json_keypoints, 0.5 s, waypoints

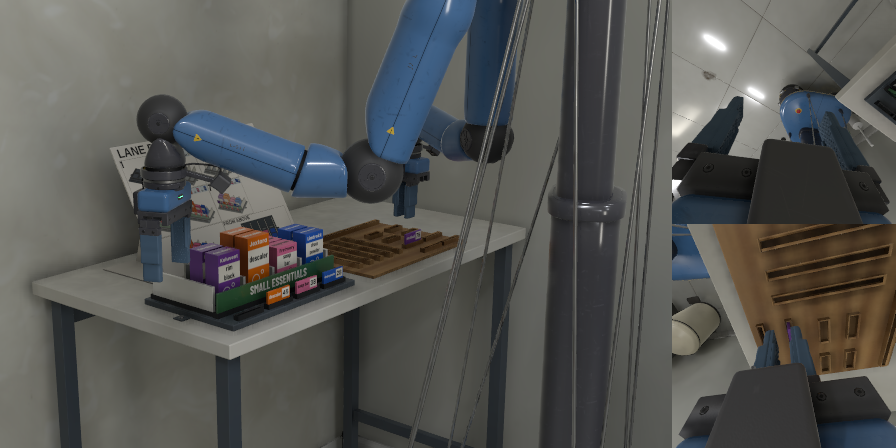R 279 -456 89, 1 1 -100, 91 -41 1, 18. L 494 328 175, 0 0 -100, 0 -100 0, 94. Base. Camera -153 1758 640, 25 -94 -25, -97 -26 0
{"right": {"points": [277.0, -456.9, 208.5, 261.4, -448.0, 88.4, 295.9, -463.4, 88.7]}, "left": {"points": [494.1, 327.8, 295.4, 494.5, 270.8, 175.4, 494.5, 384.8, 175.4]}, "base": [0.0, 0.0, 0.000]}

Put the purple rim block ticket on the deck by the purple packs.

{"right": {"points": [264.9, -497.5, 176.1, 248.5, -489.9, 55.9, 283.0, -505.2, 56.2]}, "base": [-0.1, 0.2, 0.000]}
